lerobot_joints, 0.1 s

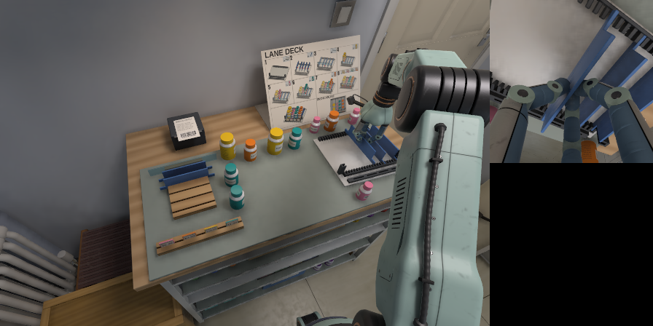R joints 39 49 60 7 67 50, 485 -397 936, -2 4 -100, -4 -100 -4, 1, tips 0 -10 146, 6 5 145, -6 5 146. Torso joints 272. Base. Head -19 50. Camera 45 185 1518, 61 -21 -76, -32 -95 0
{"j1.pos": 39.1, "j2.pos": 48.9, "j3.pos": 60.2, "j4.pos": 6.8, "j5.pos": 67.1, "j6.pos": 50.4, "grip.pos": 1, "thumb_x.pos": 0.0, "thumb_y.pos": -10.4, "thumb_z.pos": 146.4, "index_x.pos": 6.0, "index_y.pos": 4.7, "index_z.pos": 145.3, "middle_x.pos": -5.7, "middle_y.pos": 4.5, "middle_z.pos": 146.1, "t1.pos": 272.4, "forward.pos": 0.0, "left.pos": 0.0, "turn_left.pos": 0.0, "pan.pos": -18.9, "tilt.pos": 49.6}

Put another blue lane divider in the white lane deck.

{"j1.pos": 38.6, "j2.pos": 50.1, "j3.pos": 58.8, "j4.pos": 5.1, "j5.pos": 68.2, "j6.pos": 51.1, "grip.pos": 0, "thumb_x.pos": 0.0, "thumb_y.pos": 1.2, "thumb_z.pos": 140.4, "index_x.pos": -4.9, "index_y.pos": -3.0, "index_z.pos": 137.7, "middle_x.pos": 6.2, "middle_y.pos": -4.1, "middle_z.pos": 138.1, "t1.pos": 272.4, "forward.pos": 0.0, "left.pos": -0.1, "turn_left.pos": 0.0, "pan.pos": -18.9, "tilt.pos": 49.6}
